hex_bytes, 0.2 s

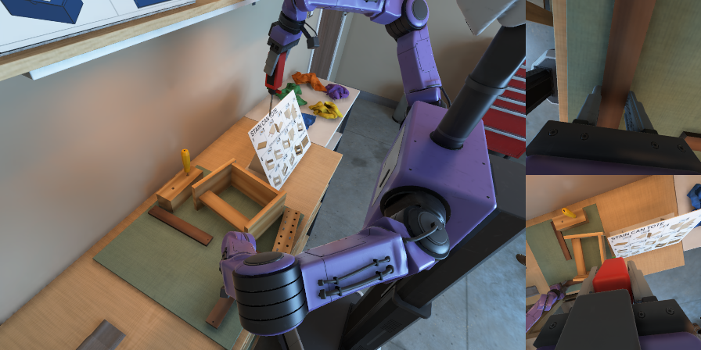R 65 347 822, -21 97 15, 57 0 82, 46. L -5 840 373, 1 100 0, -88 1 47, 39. Base. Camera 874, 6 70 71, 100 -9 0

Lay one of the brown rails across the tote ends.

8008008008008008009D679172F61A89C847731FED800800800
